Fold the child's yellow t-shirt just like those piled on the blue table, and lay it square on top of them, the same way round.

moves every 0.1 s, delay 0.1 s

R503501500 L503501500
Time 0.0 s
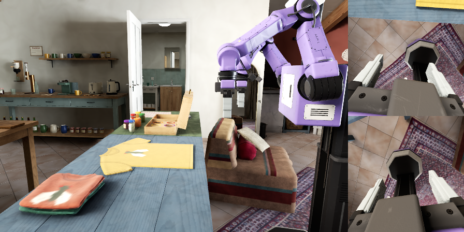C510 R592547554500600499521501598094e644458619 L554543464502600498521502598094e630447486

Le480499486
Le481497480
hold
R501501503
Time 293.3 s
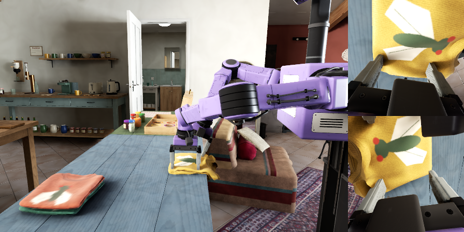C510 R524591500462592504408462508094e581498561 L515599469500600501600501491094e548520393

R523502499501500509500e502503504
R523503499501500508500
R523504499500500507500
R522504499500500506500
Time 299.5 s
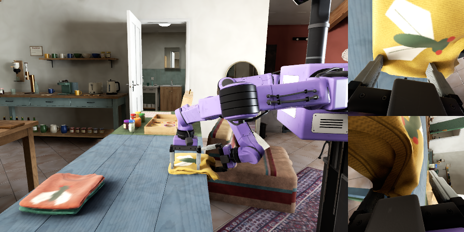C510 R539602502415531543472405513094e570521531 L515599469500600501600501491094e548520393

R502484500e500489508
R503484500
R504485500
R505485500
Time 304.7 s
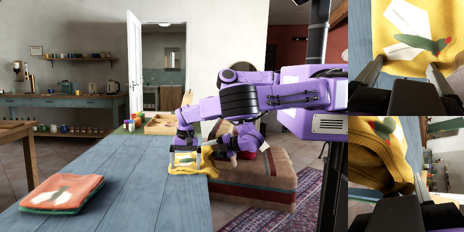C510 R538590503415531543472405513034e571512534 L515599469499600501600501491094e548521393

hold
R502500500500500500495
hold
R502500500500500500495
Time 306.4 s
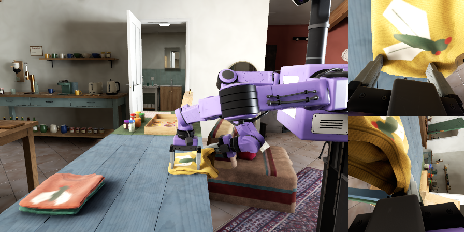C510 R539591502415531543472405513008e570512533 L515599469499600501600501491094e548521393

R506510498
R506511499
R506510498
R506510498
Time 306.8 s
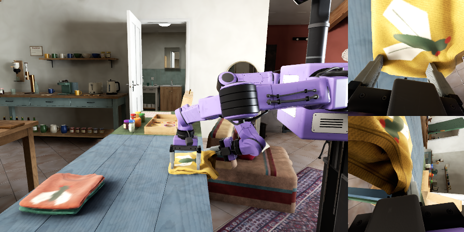C510 R540594502415531543472405513008e570516532 L515599469500600501600501491094e548520393

R506510498
hold
hold
R503502500
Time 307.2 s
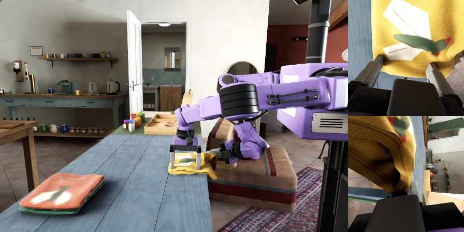C510 R541597501415531543472405513008e570518531 L515599469499600501600501491094e548520393

hold
hold
L502495499
L502487499e499500504
L502478498
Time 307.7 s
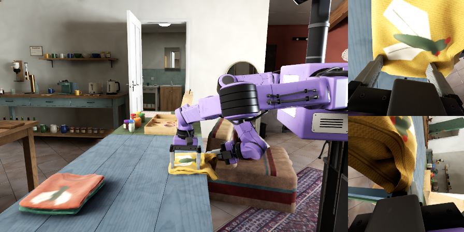C510 R541597501415531543472405513008e570518530 L515599469500600501600500491094e548520393

L501472497
L500468495500500501500
L498466491500500502500
L496466483500500505500e503485486
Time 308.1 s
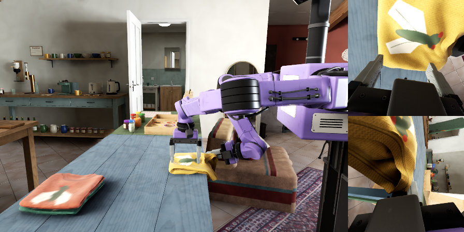C510 R541597501415531543472405513008e570518530 L515590468500600501600501491094e548517392

L495467476500500507500e506488477
L494471471500500509500
L493474468500500509500
L493479466500500509500
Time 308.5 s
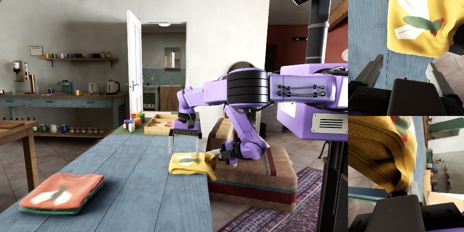C510 R541597501415531543472405513008e570518530 L513580461492600501599508491094e550512384

L492483466500500508500
L493487466500500507500
L493490468501500506500e512502475
L494493470500499505500e511505478
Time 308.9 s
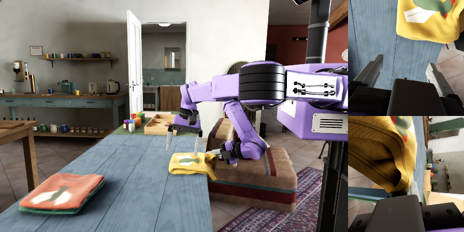C510 R541597501415531543472405513008e570518530 L510575451484599502598516491094e554508374

L495496474500500504500
L497498482500500503500
hold
hold
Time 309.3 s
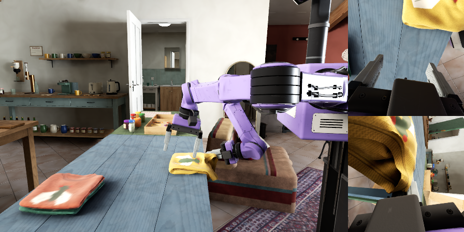C510 R541597501415531543472405513008e570518530 L508573443480598502597521492094e558509367

hold
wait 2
L504502501501498499500
L508505505505494497500
L515509511510487493500
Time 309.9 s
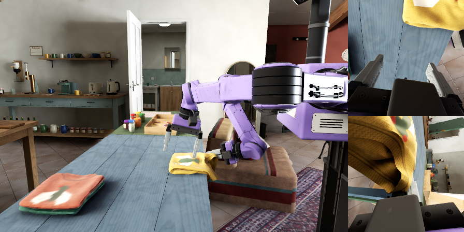C510 R541597501415531543472405513008e570518530 L508573443479598502597521492094e559509366

L523514517516478488500e500516498
L531516524522469482500e502520495
L538517530528460476500e506526491
L543514535531451470500e509527488
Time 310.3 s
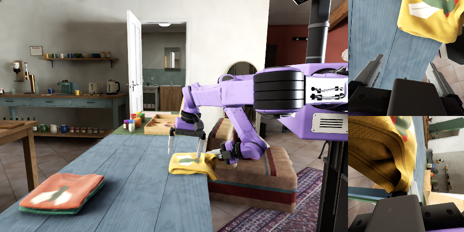C510 R541597501415531543472405513008e570518530 L513577447488598513599511512094e559512364

L545509539533443462500e512530486
L543502539534435453500e515531485
L538494538533429445500e519530482
L530486533532425437500e523531481
